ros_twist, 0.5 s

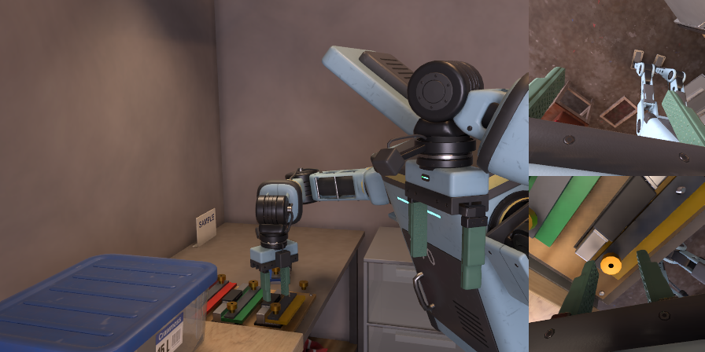R 380 -262 82, -1 0 -100, -92 -40 1, 44. L 312 368 364, 0 1 -100, 0 -100 -1, 110. Base. Camera 653 941 589, -20 -96 -17, -98 21 -3

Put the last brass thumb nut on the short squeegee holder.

right_twist: {linear: {x: -0.075, y: -0.168, z: 0.009}, angular: {x: 0.02, y: -0.01, z: 1.69}}
right_gripper: {position: 0.044}
left_twist: {linear: {x: 0.000, y: 0.000, z: 0.000}, angular: {x: 0.00, y: 0.00, z: 0.00}}
left_gripper: {position: 0.110}
cmd_vel: {linear: {x: 0.000, y: 0.000}, angular: {z: 0.000}}
